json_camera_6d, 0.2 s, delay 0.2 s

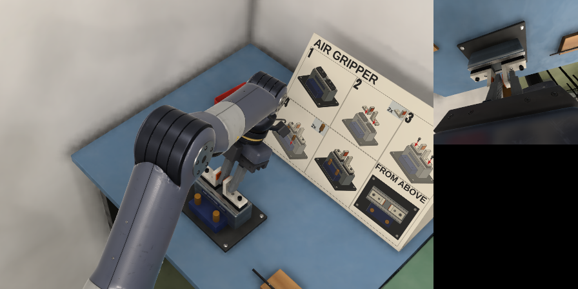R 25 80 1235, -30 80 52, 68 57 -47, 19. Base. Camera 1915, 1 -64 -77
{"arm": {"position": [0.025, 0.080, 1.235], "rotation": [0.671, -0.209, 0.711, 0.677, 0.565, -0.472], "gripper": 0.019}, "base": [0.000, 0.000, 0.000]}

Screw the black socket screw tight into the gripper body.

{"arm": {"position": [0.025, 0.064, 1.214], "rotation": [0.674, -0.218, 0.706, 0.677, 0.565, -0.472], "gripper": 0.019}, "base": [0.000, 0.000, 0.000]}
